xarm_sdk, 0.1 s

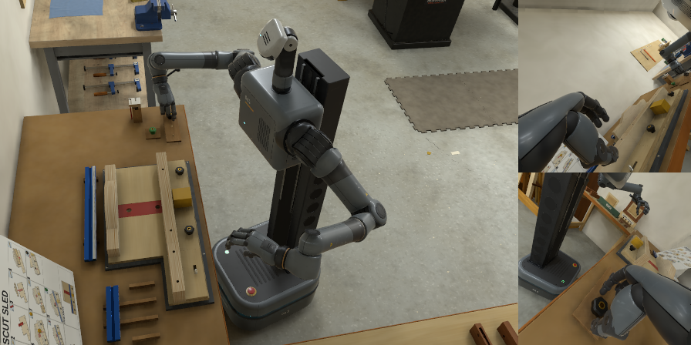R 251 -492 32, 1 3 -100, 15 99 3, 27, tips 17 16 124, 26 76 125, 6 44 75, -13 40 66. L 368 342 205, 38 -55 -74, -43 61 -67, 45, tips 17 -16 123, 26 -77 125, 6 -77 125, -15 -78 121. Base. Camera 848 1089 1454, -39 -57 -72, -87 49 8
right.set_servo_cartesian([251.3, -491.9, 32.5, 178.3, 0.3, 171.5])
right.set_gripper_position(242)
right.move_thumb(17.0, 16.1, 123.8)
right.move_index(26.2, 76.1, 125.2)
right.move_middle(5.6, 43.8, 75.3)
right.move_ring(-13.1, 40.1, 66.4)
left.set_servo_cartesian([367.8, 342.4, 204.9, -138.2, -0.3, -145.1])
left.set_gripper_position(396)
left.move_thumb(16.5, -16.0, 123.5)
left.move_index(26.3, -77.1, 124.6)
left.move_middle(5.6, -77.4, 124.7)
left.move_ring(-15.3, -77.7, 121.2)
base.move(0.0, 0.0, 0.0)

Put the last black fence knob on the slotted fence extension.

right.set_servo_cartesian([251.3, -492.0, 32.5, 178.3, 0.3, 171.5])
right.set_gripper_position(14)
right.move_thumb(17.0, 27.8, 123.8)
right.move_index(25.4, 67.0, 125.1)
right.move_middle(5.6, 44.5, 74.8)
right.move_ring(-13.1, 40.1, 66.3)
left.set_servo_cartesian([367.8, 342.3, 204.9, -138.1, -0.3, -145.1])
left.move_thumb(16.4, -15.4, 123.5)
left.move_index(26.6, -76.5, 124.6)
left.move_middle(5.6, -77.0, 124.7)
left.move_ring(-15.7, -77.0, 121.2)
